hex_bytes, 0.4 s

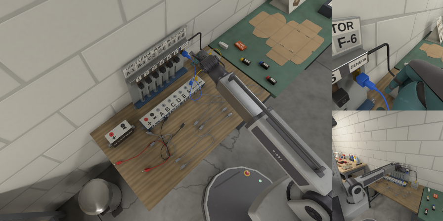R 141 904 737, -46 85 27, 52 1 86, 11, tips 14 27 122, 15 71 123, 7 34 81, -9 30 71, -18 31 64. Base. Camera 1949, -2 90 43, 100 2 0

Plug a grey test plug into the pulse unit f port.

4A74C6818B3382F316DFB8008008008027F27FF7FE80680F8048178527FB7FA827800800800
